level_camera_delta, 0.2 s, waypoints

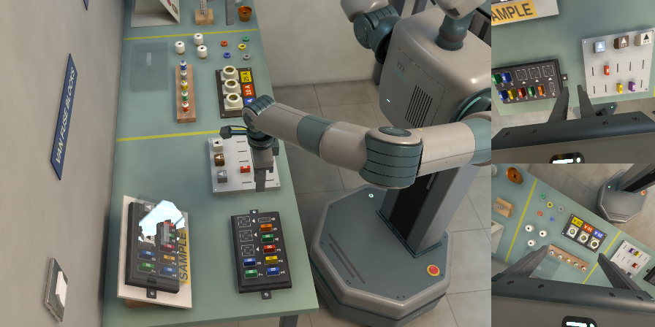R -83 875 1328, 0 100 0, 46 0 -89, 128. L 31 1069 811, 0 100 -1, -12 1 99, 22. Camera 1174, 0 77 63, 100 1 0

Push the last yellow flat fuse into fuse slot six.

R500500500500500500500 L510500569501500500500
